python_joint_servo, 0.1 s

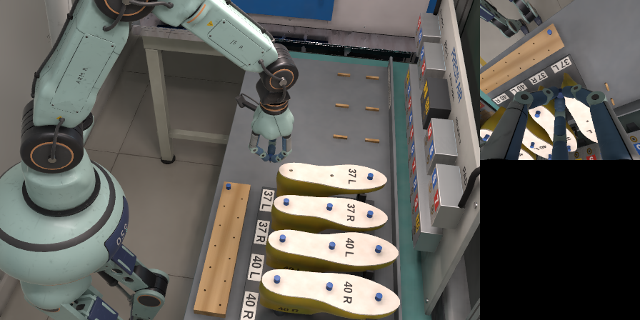R joints -21 18 112 -4 43 -7, 404 159 202, 0 0 -100, 86 51 0, 7, tips 0 -11 146, 11 6 146, -9 5 146. Torso joints 287. Base. Camera 473 -718 1137, -11 67 -74, 99 16 0
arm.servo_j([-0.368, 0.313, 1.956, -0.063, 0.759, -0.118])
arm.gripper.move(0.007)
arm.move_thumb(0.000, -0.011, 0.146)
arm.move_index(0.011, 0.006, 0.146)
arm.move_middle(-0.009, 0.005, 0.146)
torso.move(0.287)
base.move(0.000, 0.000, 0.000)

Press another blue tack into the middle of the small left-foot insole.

arm.servo_j([-0.336, 0.410, 1.771, -0.055, 0.844, -0.159])
arm.gripper.move(0.000)
arm.move_thumb(0.000, -0.001, 0.141)
arm.move_index(-0.002, -0.001, 0.139)
arm.move_middle(0.005, -0.003, 0.138)
